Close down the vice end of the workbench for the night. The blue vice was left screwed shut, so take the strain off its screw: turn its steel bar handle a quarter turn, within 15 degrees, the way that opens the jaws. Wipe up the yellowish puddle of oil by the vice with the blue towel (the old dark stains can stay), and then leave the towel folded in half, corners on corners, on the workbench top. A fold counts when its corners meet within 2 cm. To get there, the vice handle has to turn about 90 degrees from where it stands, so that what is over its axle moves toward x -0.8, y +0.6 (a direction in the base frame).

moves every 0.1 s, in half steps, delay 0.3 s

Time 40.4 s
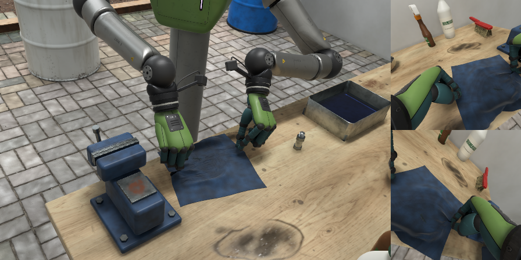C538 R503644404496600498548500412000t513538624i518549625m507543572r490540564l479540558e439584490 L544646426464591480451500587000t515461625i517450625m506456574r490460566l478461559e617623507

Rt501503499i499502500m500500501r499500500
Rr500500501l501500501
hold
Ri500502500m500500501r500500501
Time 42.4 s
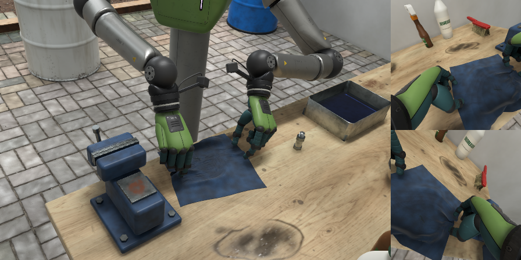C538 R503645403495600498544500410017t514524624i516569626m506543574r490540566l479540559e439585490 L544647424464591482455500589025t515481624i515425626m506456574r490460566l478461559e617622506

R500504500500502500500 L499504496500504500500t500499501i499501500
R500506500 L501504494
R500508500500502500500 L500506497500502500500i500501500
R500510500 L500510500
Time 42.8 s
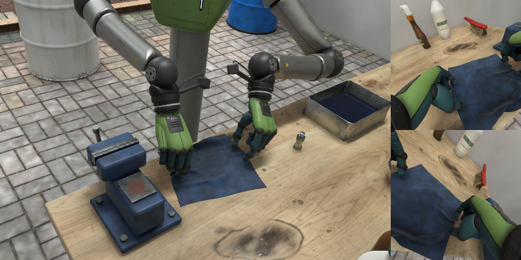C538 R503645403495600498542500409015t515526624i515568625m507543575r490540566l479540559e439585490 L543647423463591483458500591026t515481624i515425626m506456574r490460566l478461559e617622506

R500510500 L500512500
R500510500 L500512500
R500508500i500499500 L500508500
L500506500
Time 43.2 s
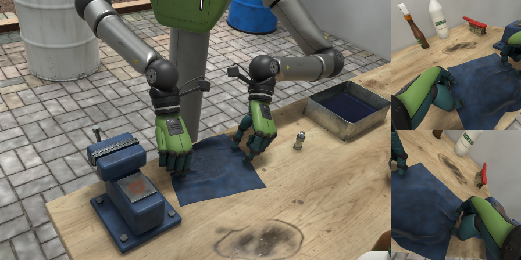C538 R503647403495600498541500409014t515527624i515568625m507543575r490540566l479540559e440586490 L544649422463591484459500591025t515480625i515425626m506456574r490460566l478461559e617622506

R500504500t501507498i501493498m500500498r500500499l500500499
Rt501514496i502486496m500500497r500500497l500500497 Lt500501499
Rt501516496i502484496m500500497
Ri501490497m500500497r500500497l501501497
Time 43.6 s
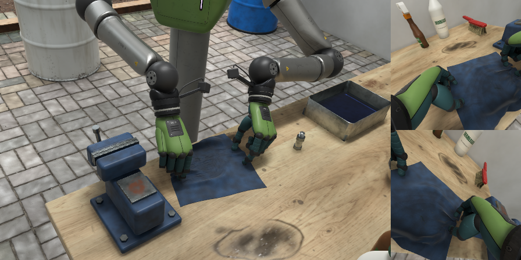C538 R503648403495600498541500409014t515527624i515567625m507543574r490540566l479540559e440586490 L544650422462591484459500591024t515480625i515425626m506456574r490460566l478461559e617622507

Rt500505499i500496499m500500497r500500497l501501498
R500502500t500502500i500499500m500500497l501501498
R500504500t500499501i500502501m500500497r500500497l500500498
R500506500t500498501m500500497l500500498
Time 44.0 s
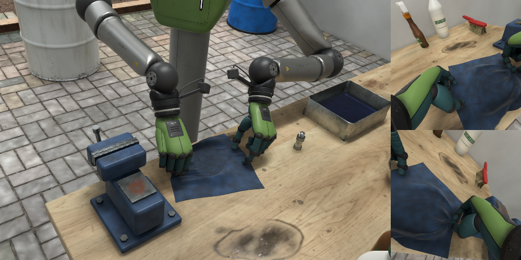C538 R503648403495600498541500409000t516539621i517555622m507543571r490540563l479540556e440587490 L544650422463591484459500591025t515481624i515425626m506456574r490460566l478461559e617622507

R500506500t500497502i499503502m500500497r500501498
R500508500t500496502i499503502m500500499
Ri499504502m500500501r500501501l500500501 Lt499500501
Ri499503501m500500503r500500502l500499502
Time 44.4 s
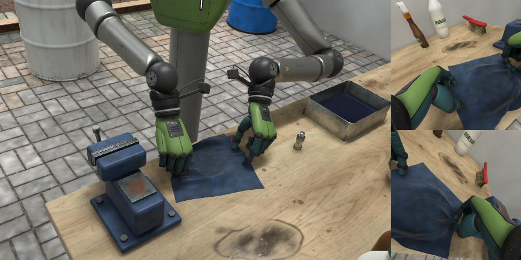C538 R503648403495600498541500409000t516538622i517556623m507544567r490540559l479541554e440587490 L544650422463591484459500591025t515481624i515425626m506456574r490460566l478461559e617622507

Rt500497501m500500504r500500503l500499503
Rr500500503
Rt500499501i500501501m499500503l501500502 Lt500497500i500504500
R498508501t501504499i501496499m499500501 Lt500495500i500506500
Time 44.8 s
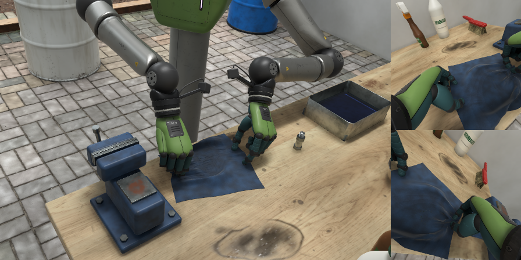C538 R503648403496600498541500409000t515538623i516556624m507544568r490541560l478540555e440587490 L544650422462591484459500591025t515480625i515425626m506456574r490460566l478461559e617622507

R498506501t501510497i501490497m500500498r500500498l500501498
Rt501513495i502487495m500500497l500500498 Lt500494500i500506500
Rm500500497r500500497l500500498 Lt500494500i500506500
Rm500500497r500500497l500501498 Lt499494500i500506500
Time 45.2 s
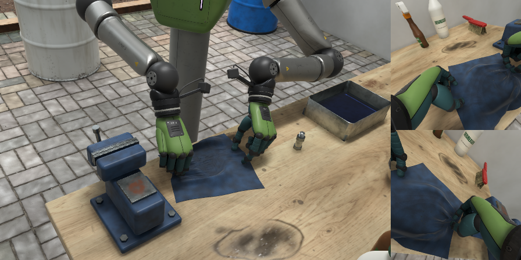C538 R503648403496600498541500409000t515539623i517556624m506543571r490541563l479540557e440587490 L544650423462591484459500591021t515479625i515429626m506456574r490460566l478461559e617622507

Rm500500497 Lt499493500i500506500
Rm500500497r499501497l500501498 Lt499492499i500506500
Rm500500497l500501498 Lt499492499i501506500
Rm500501498 Lt499492499i501507500
